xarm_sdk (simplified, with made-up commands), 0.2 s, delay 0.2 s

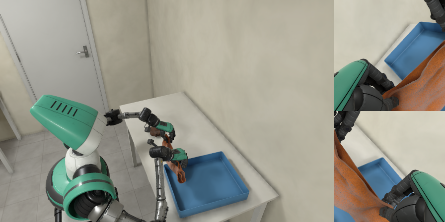R 485 -87 235, 14 3 -99, 96 25 14, 1, tips 18 37 124, 22 54 127, 5 52 127, -12 48 122, -28 49 110. L 505 93 238, 13 -5 -99, -91 39 -14, 3, tips 16 -36 124, 22 -56 127, 3 -53 128, -13 -48 122, -27 -49 109. Base. Camera 151 -810 1123, 29 77 -57, 93 -38 -3
right.set_servo_cartesian([484.7, -86.9, 235.3, 171.7, 0.3, 104.7])
right.set_gripper_position(11)
right.move_thumb(17.5, 36.7, 124.3)
right.move_index(22.1, 54.0, 126.8)
right.move_middle(4.8, 51.7, 126.8)
right.move_ring(-12.5, 47.5, 122.1)
right.move_little(-28.0, 49.1, 109.6)
left.set_servo_cartesian([505.1, 92.9, 238.4, -172.0, 0.2, -113.4])
left.set_gripper_position(30)
left.move_thumb(16.4, -35.9, 123.9)
left.move_index(21.6, -55.6, 127.0)
left.move_middle(2.9, -52.9, 127.7)
left.move_ring(-12.6, -47.8, 122.3)
left.move_little(-27.3, -49.2, 109.4)
base.move(0.0, 0.0, 0.0)

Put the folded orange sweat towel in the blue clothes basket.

right.set_servo_cartesian([485.1, -85.4, 235.1, 171.7, 0.4, 104.7])
right.set_gripper_position(1)
right.move_thumb(22.3, 80.6, 97.5)
right.move_index(17.7, 23.9, 111.4)
right.move_middle(5.6, 36.0, 118.0)
right.move_ring(-12.4, 47.7, 121.9)
left.set_servo_cartesian([505.7, 94.4, 238.0, -172.0, 0.1, -113.4])
left.set_gripper_position(0)
left.move_thumb(21.4, -79.5, 98.8)
left.move_index(18.2, -25.2, 111.7)
left.move_middle(5.6, -33.9, 117.0)
left.move_ring(-12.4, -46.8, 121.9)
left.move_little(-27.9, -49.8, 109.3)
base.move(6.1, -68.4, 0.2)
